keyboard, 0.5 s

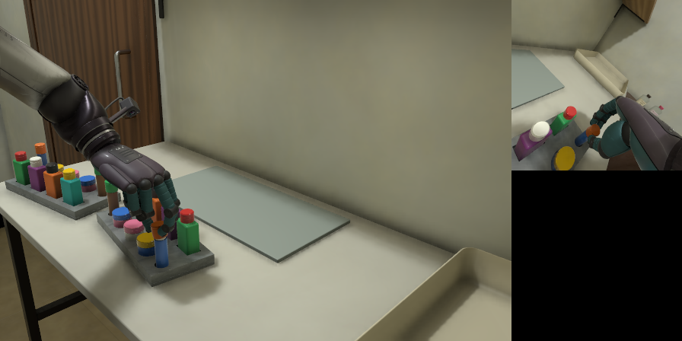R -148 340 631, 17 98 -7, 85 -18 -49, 15, tips 14 32 124, 23 62 125, 7 62 125, -10 43 56, -22 42 51. Base. Camera 430, 0 37 93, 100 -1 0

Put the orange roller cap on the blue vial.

> d1 f1 i3 j4 x15
